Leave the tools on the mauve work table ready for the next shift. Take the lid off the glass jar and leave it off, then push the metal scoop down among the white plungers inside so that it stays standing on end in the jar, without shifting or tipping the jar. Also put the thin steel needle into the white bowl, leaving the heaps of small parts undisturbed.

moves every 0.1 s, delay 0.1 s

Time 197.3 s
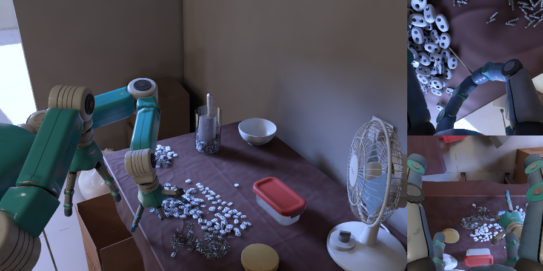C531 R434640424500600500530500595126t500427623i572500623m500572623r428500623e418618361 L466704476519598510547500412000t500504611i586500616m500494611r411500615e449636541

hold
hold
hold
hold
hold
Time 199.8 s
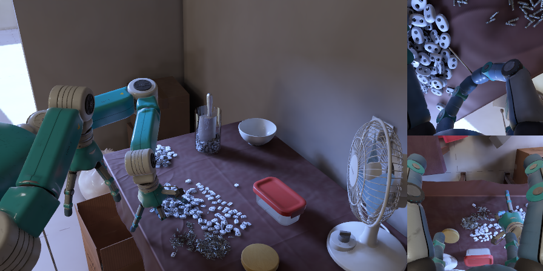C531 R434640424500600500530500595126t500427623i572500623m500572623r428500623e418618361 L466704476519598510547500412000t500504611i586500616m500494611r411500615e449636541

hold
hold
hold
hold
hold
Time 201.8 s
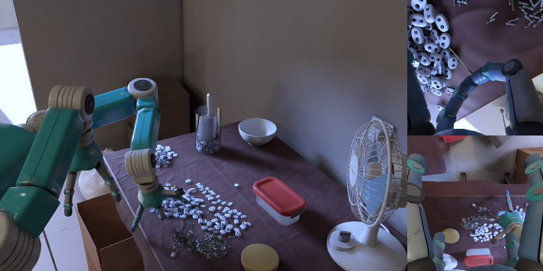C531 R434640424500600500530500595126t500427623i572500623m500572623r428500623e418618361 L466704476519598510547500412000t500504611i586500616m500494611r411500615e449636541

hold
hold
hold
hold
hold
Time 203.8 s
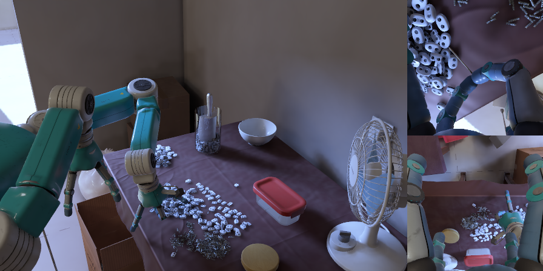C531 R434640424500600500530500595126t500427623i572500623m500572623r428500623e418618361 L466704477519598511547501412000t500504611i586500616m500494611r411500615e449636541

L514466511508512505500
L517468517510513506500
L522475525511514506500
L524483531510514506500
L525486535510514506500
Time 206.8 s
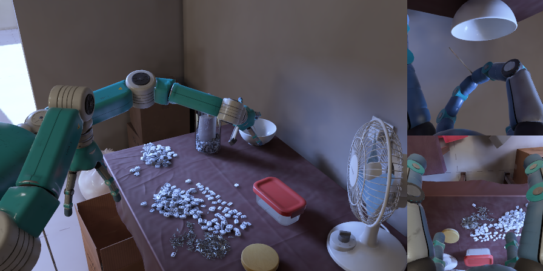C531 R434640424500600500530500595126t500427623i572500623m500572623r428500623e418617361 L540672566541555573415553507000t500504611i586500616m500494611r411500615e448630541

L517505526510515506500
L513512528509513506500
L505518525507510504500
L499519519505507502500
L498511512503504501500
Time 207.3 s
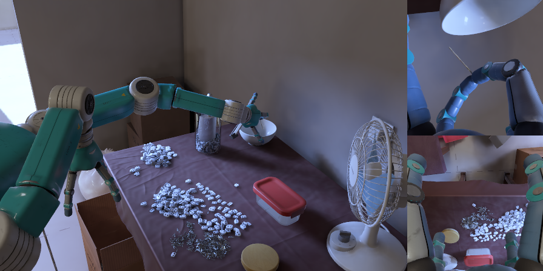C531 R434640424500600500530500595126t500427623i572500623m500572623r428500623e418617361 L549677579553548570416540537000t500504611i586500616m500494611r411500615e449636541

hold
hold
hold
hold
hold
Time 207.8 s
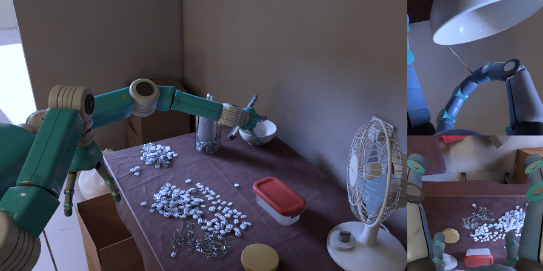C531 R434640424500600500530500595126t500427623i572500623m500572623r428500623e418617361 L548680582555546569417538541000t500504611i586500616m500494611r411500615e449638542

hold
hold
hold
hold
hold
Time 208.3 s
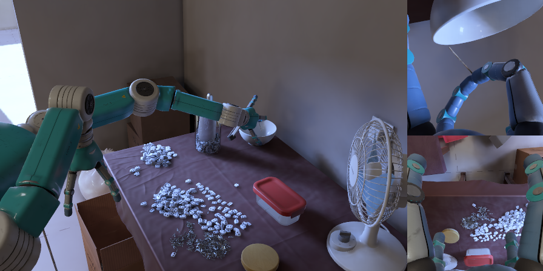C531 R434640424500600500530500595126t500427623i572500623m500572623r428500623e418617361 L548680582555546569417538541000t500504611i586500616m500494611r411500615e449638542

hold
hold
hold
hold
hold
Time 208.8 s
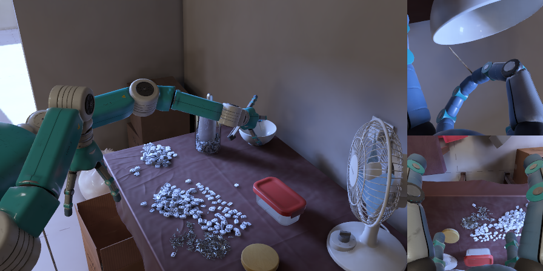C531 R434640424500600500530500595126t500427623i572500623m500572623r428500623e418617361 L548680582555546569417538541000t500504611i586500616m500494611r411500615e449638542

hold
hold
hold
hold
hold
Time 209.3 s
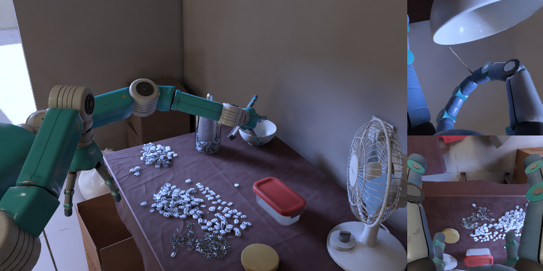C531 R434640424500600500530500595126t500427623i572500623m500572623r428500623e418617361 L548680582555546569417538541000t500504611i586500616m500494611r411500615e449638542

hold
hold
hold
hold
hold
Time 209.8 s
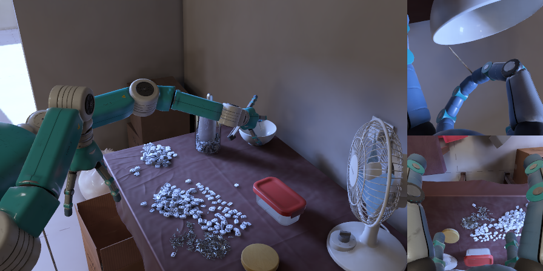C531 R434640424500600500530500595126t500427623i572500623m500572623r428500623e418617361 L548680582555546569417538541000t500504611i586500616m500494611r411500615e449638542

hold
hold
hold
hold
hold
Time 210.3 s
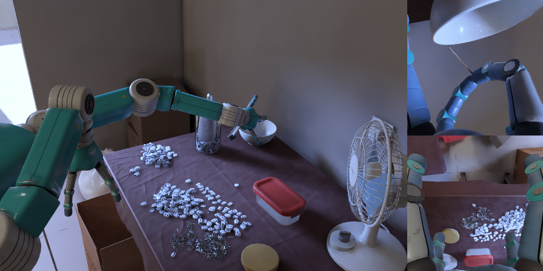C531 R434640424500600500530500595126t500427623i572500623m500572623r428500623e418617361 L548680582555546569417538541000t500504611i586500616m500494611r411500615e449638542

hold
hold
hold
hold
hold
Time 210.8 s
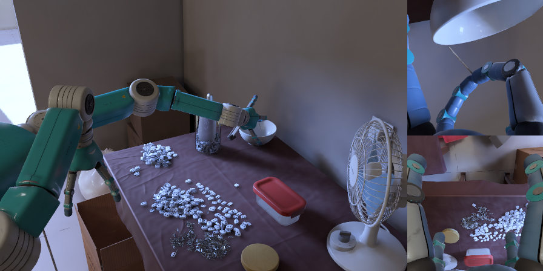C531 R434640424500600500530500595126t500427623i572500623m500572623r428500623e418617361 L548680582555546569417538541000t500504611i586500616m500494611r411500615e449638542

hold
hold
hold
hold
hold
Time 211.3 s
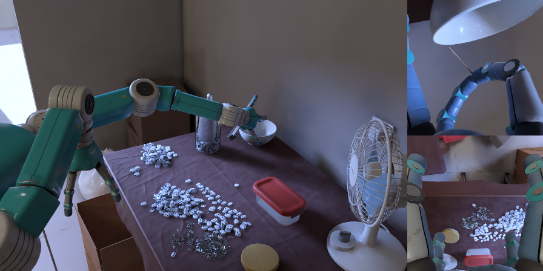C531 R434640424500600500530500595126t500427623i572500623m500572623r428500623e418617361 L548680582555546569417538541000t500504611i586500616m500494611r411500615e449638542

hold
hold
hold
hold
hold
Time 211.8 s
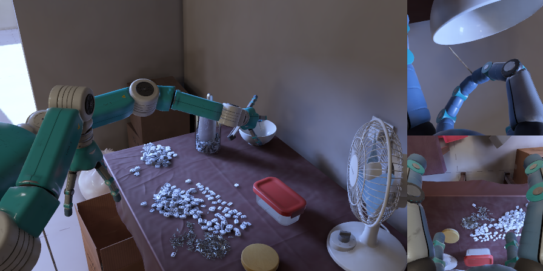C531 R434640424500600500530500595126t500427623i572500623m500572623r428500623e418617361 L548680582555546569417538541000t500504611i586500616m500494611r411500615e449638542

hold
hold
hold
hold
hold
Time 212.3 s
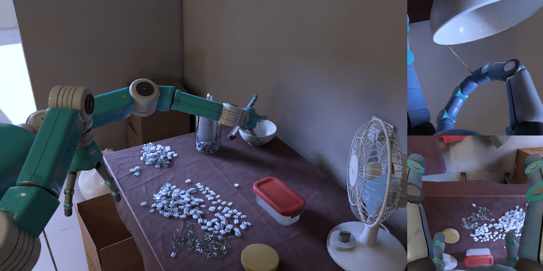C531 R434640424500600500530500595126t500427623i572500623m500572623r428500623e418617361 L548680582555546569417538541000t500504611i586500616m500494611r411500615e449638542

hold
hold
hold
hold
hold
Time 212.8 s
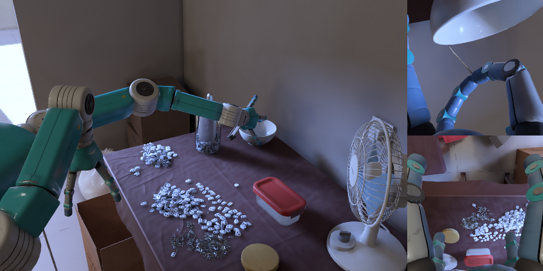C531 R434640424500600500530500595126t500427623i572500623m500572623r428500623e418617361 L548680582555546569417538541000t500504611i586500616m500494611r411500615e449638542

hold
hold
hold
hold
hold
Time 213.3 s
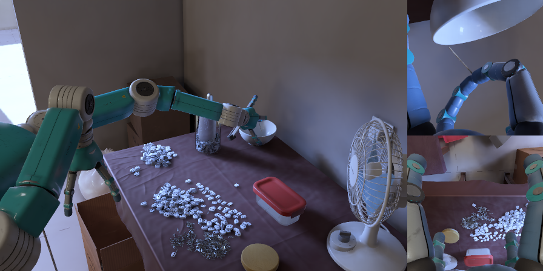C531 R434640424500600500530500595126t500427623i572500623m500572623r428500623e418617361 L548680582555546569417538541000t500504611i586500616m500494611r411500615e449638542

hold
hold
hold
hold
hold
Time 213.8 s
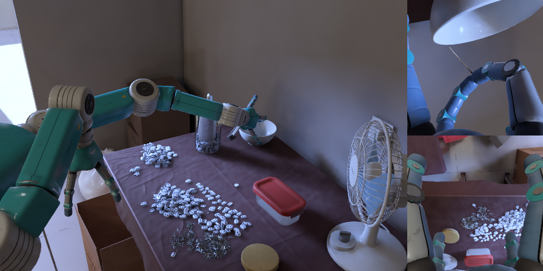C531 R434640424500600500530500595126t500427623i572500623m500572623r428500623e418617361 L548680582555546569417538541000t500504611i586500616m500494611r411500615e449638542

hold
hold
hold
hold
hold
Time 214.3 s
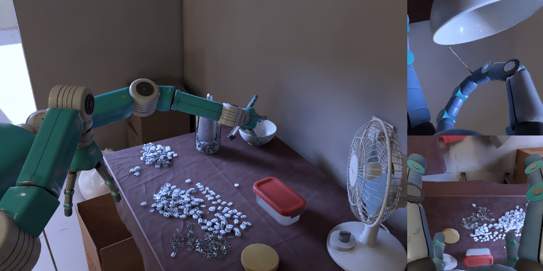C531 R434640424500600500530500595126t500427623i572500623m500572623r428500623e418617361 L548680582555546569417538541000t500504611i586500616m500494611r411500615e449638542

hold
hold
hold
hold
hold
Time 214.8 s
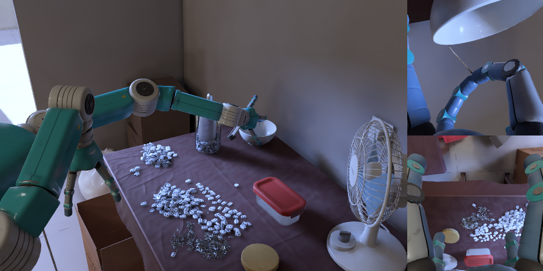C531 R434640424500600500530500595126t500427623i572500623m500572623r428500623e418617361 L548680582555546569417538541000t500504611i586500616m500494611r411500615e449638542

hold
hold
hold
hold
hold
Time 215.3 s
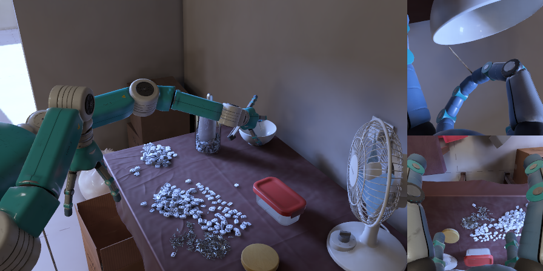C531 R434640424500600500530500595126t500427623i572500623m500572623r428500623e418617361 L548680582555546569417538541000t500504611i586500616m500494611r411500615e449638542

hold
hold
hold
hold
hold
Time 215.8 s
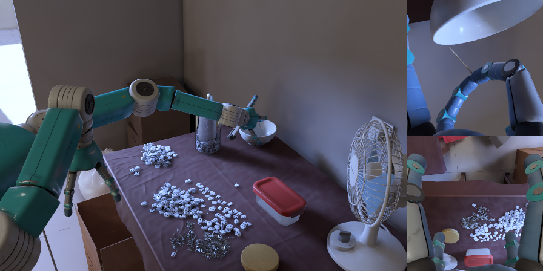C531 R434640424500600500530500595126t500427623i572500623m500572623r428500623e418617361 L548680582555546569417538541000t500504611i586500616m500494611r411500615e449638542

hold
hold
hold
hold
hold
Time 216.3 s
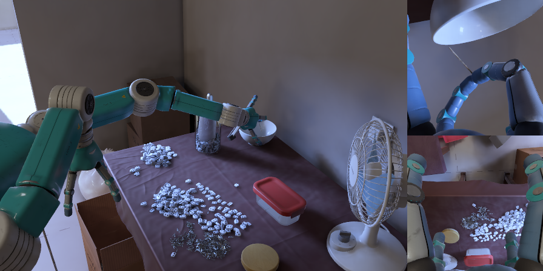C531 R434640424500600500530500595126t500427623i572500623m500572623r428500623e418617361 L548680582555546569417538541000t500504611i586500616m500494611r411500615e449638542

hold
hold
hold
hold
hold
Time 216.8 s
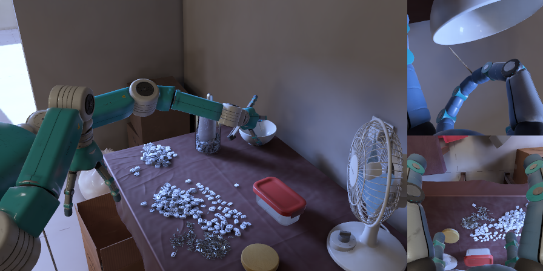C531 R434640424500600500530500595126t500427623i572500623m500572623r428500623e418617361 L548680582555546569417538541000t500504611i586500616m500494611r411500615e449638542

hold
hold
hold
hold
hold
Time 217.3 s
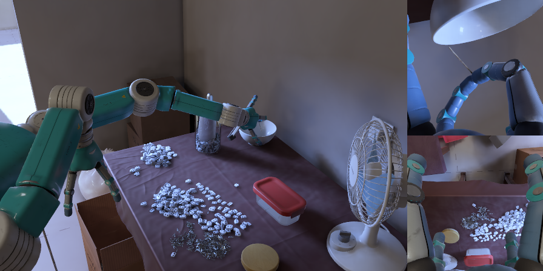C531 R434640424500600500530500595126t500427623i572500623m500572623r428500623e418617361 L548680582555546569417538541000t500504611i586500616m500494611r411500615e449638542

hold
hold
hold
hold
hold
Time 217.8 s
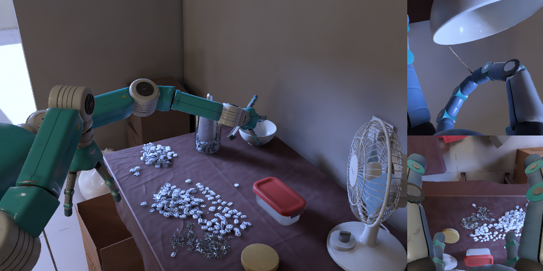C531 R434640424500600500530500595126t500427623i572500623m500572623r428500623e418617361 L548680582555546569417538541000t500504611i586500616m500494611r411500615e449638542

hold
hold
hold
hold
hold
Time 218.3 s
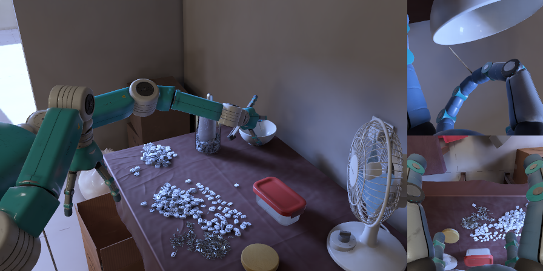C531 R434640424500600500530500595126t500427623i572500623m500572623r428500623e418617361 L548680582555546569417538541000t500504611i586500616m500494611r411500615e449638542

hold
hold
hold
hold
hold
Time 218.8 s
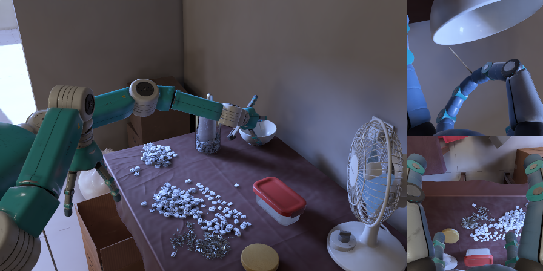C531 R434640424500600500530500595126t500427623i572500623m500572623r428500623e418617361 L548680582555546569417538541000t500504611i586500616m500494611r411500615e449638542

hold
hold
hold
hold
hold
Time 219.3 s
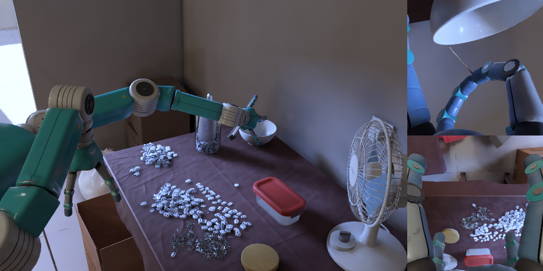C531 R434640424500600500530500595126t500427623i572500623m500572623r428500623e418617361 L548680582555546569417538541000t500504611i586500616m500494611r411500615e449638542

hold
hold
hold
hold
hold
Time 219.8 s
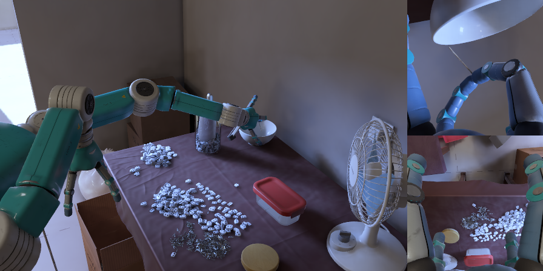C531 R434640424500600500530500595126t500427623i572500623m500572623r428500623e418617361 L548680582555546569417538541000t500504611i586500616m500494611r411500615e449638542

hold
L497503504499500501500
L496509507498500501500
L495511509498499501500
L496510508498499502500
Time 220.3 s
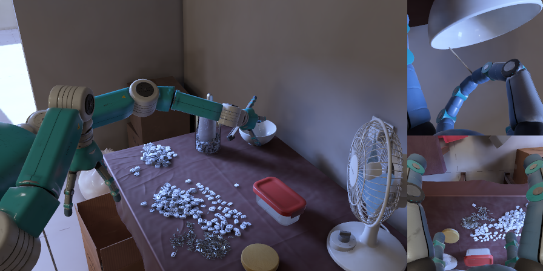C531 R434640424500600500530500595126t500427623i572500623m500572623r428500623e418617361 L548682584555548569417538540000t500504611i586500616m500494611r411500615e448638542

L496510508498500502500
L496510509498500502500
L496510509498499502500
L496510507498499501500
L497505505
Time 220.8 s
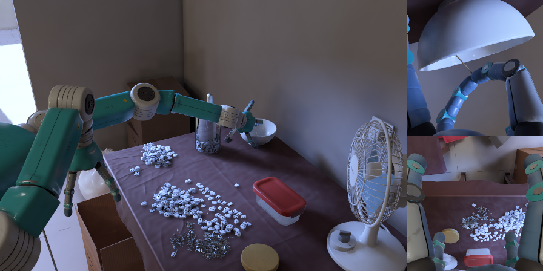C531 R434640424500600500530500595126t500427623i572500623m500572623r428500623e418617361 L546689589552553567415536537000t500504611i586500616m500494611r411500615e449642542

hold
hold
hold
hold
hold
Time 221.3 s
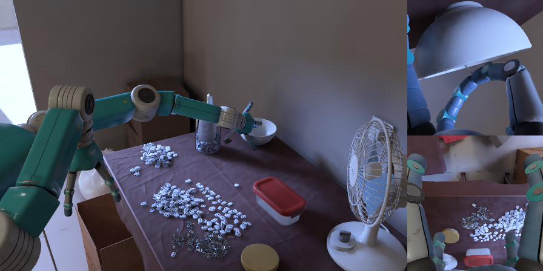C531 R434640424500600500530500595126t500427623i572500623m500572623r428500623e418617361 L545691590552553567415537537000t500504611i586500616m500494611r411500615e449643542

Lt500498498i501500500r497500498
Lt500499499i505500497m500502499r497500497
Lt500501500i507500495m500499500r496500496
Lt500510500i507500495m500491500r495500496
Lt500511500i505500496m500490500r495500496
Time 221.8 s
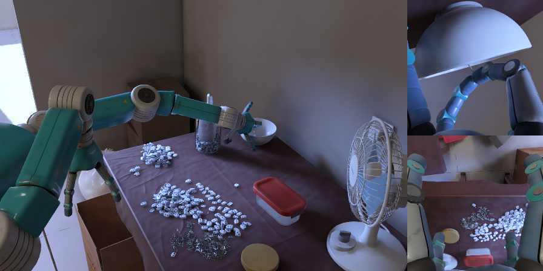C531 R434640424500600500530500595126t500427623i572500623m500572623r428500623e418617361 L545691590552553567415537537000t500505611i589500614m500494611r410500613e449643542

Li503500497m500492500
hold
Li503500497r499500499
Li502500498
Li502500498
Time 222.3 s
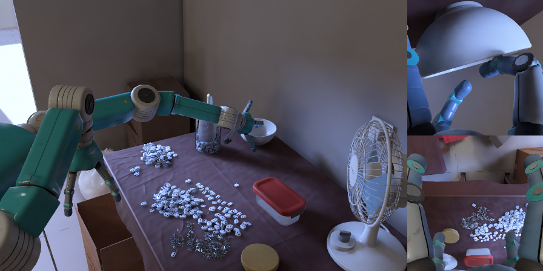C531 R434640424500600500530500595126t500427623i572500623m500572623r428500623e418617361 L545691590552553567415537537018t500516611i593500612m500484611r405500610e449643542

hold
L500493495500500501500i502500498
L502483487i504500496
L501475482499500500500
L498473482497499500500
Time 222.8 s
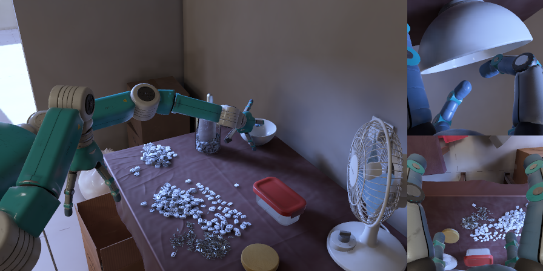C531 R434640424500600500530500595126t500427623i572500623m500572623r428500623e418617361 L546688587551554567414536537018t500516611i591500613m500484611r405500610e449641542

L492471483493497501500
L486467482488495502500
L481463481485494502500
L480462480483493502500
L480462480483493502500
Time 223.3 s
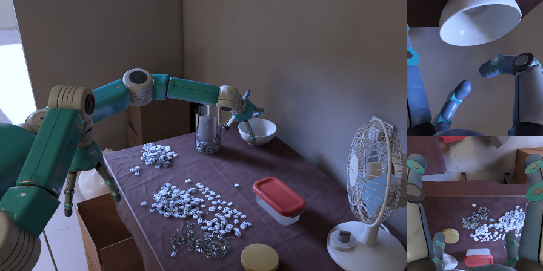C531 R434640424500600500530500595126t500427623i572500623m500572623r428500623e418617361 L540672577546565560411539525018t500516611i592500612m500484611r405500610e444629546

L479462480482493501500
L479462480482493501500
L479462481483493502500
L482466483485493502500
L485473486488495501500e497488499
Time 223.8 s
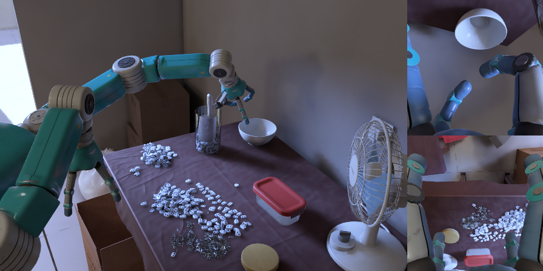C531 R434640424500600500530500595126t500427623i572500623m500572623r428500623e418617361 L529652565537584541409540499018t500516611i592500612m500484611r405500610e439620549

L490483491492497501500e499490498
hold
hold
hold
L499498500
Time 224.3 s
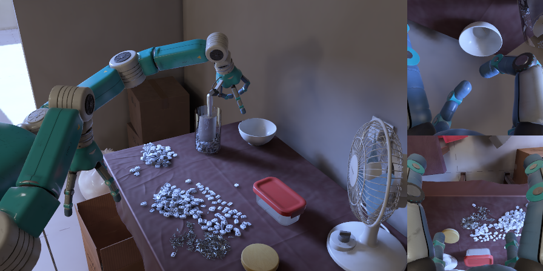C531 R434640424500600500530500595126t500427623i572500623m500572623r428500623e418618361 L525644561533589532408538489018t500516611i592500612m500484611r405500610e438616548

hold
hold
hold
hold
hold
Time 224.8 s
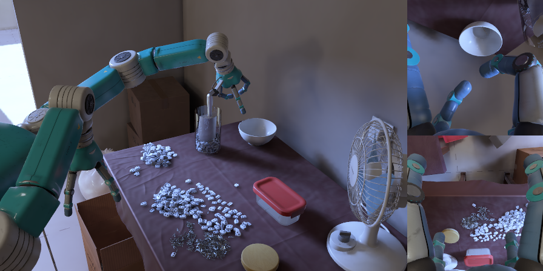C531 R434640424500600500530500595126t500427623i572500623m500572623r428500623e418618361 L525644560533589532408538489018t500516611i592500612m500484611r405500610e438616548

hold
hold
hold
hold
hold
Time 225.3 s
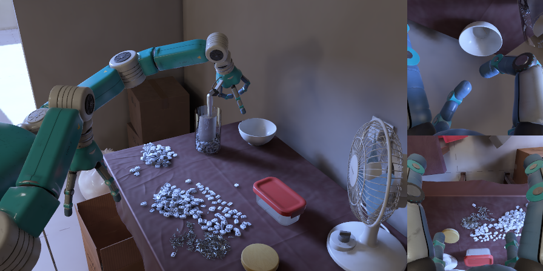C531 R434640424500600500530500595126t500427623i572500623m500572623r428500623e418618361 L525644560533589532408538489018t500516611i592500612m500484611r405500610e438616548

hold
hold
hold
hold
hold
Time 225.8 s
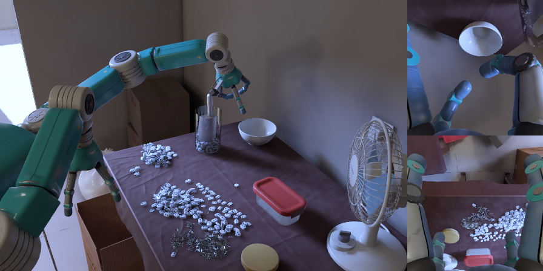C531 R434640424500600500530500595126t500427623i572500623m500572623r428500623e418618361 L525644560533589532408538489018t500516611i592500612m500484611r405500610e438616548

hold
hold
hold
hold
hold
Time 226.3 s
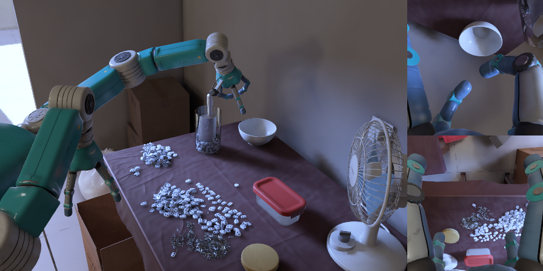C531 R434640424500600500530500595126t500427623i572500623m500572623r428500623e418618361 L525644560533589532408538489018t500516611i592500612m500484611r405500610e438616548

done
